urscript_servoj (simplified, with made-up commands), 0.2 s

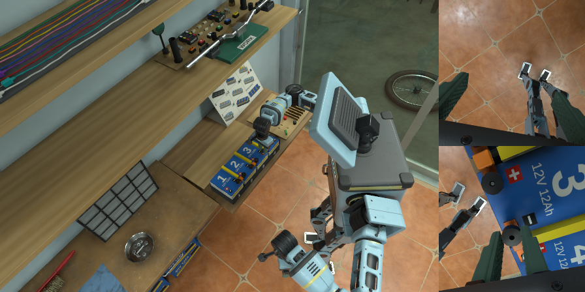R joints 80 50 -72 114 83 -99 -167, 400 -235 140, 0 1 -100, 75 -66 -1, 23. L joints 115 81 -94 126 100 -99 -126, 312 381 229, 0 0 -100, 15 -99 0, 104. Torso joints 519. Base. Camera 357 728 1474, 17 -59 -79, -98 -10 -14
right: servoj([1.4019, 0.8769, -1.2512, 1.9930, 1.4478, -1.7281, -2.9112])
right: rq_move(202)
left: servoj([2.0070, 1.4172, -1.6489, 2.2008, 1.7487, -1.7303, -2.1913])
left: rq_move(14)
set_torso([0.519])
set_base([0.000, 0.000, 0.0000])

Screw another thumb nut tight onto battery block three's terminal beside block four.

right: servoj([1.3832, 0.8822, -1.2580, 1.9964, 1.4253, -1.7056, -2.9158])
right: rq_move(255)
set_base([0.000, 0.000, -0.0002])
